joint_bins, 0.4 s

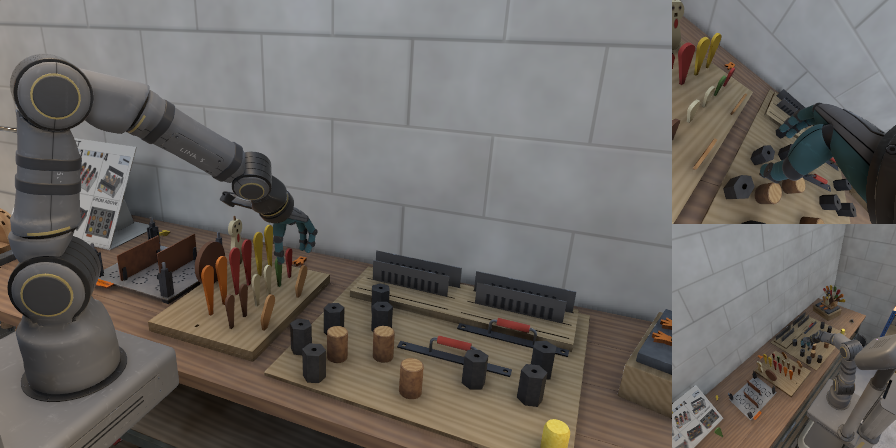R joints 53 1 20 125 39 21 -52, 429 -180 207, 4 2 -100, 97 -24 4, 53, tips 12 7 104, 18 72 105, 3 72 105. Torso joints 585. Base. Camera -413 -654 657, 84 38 -38, 42 -91 1

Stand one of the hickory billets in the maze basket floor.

111 156 87 108 67 108 213 168 128 128 128 128 128 128 128 128 128 128 128 128 128
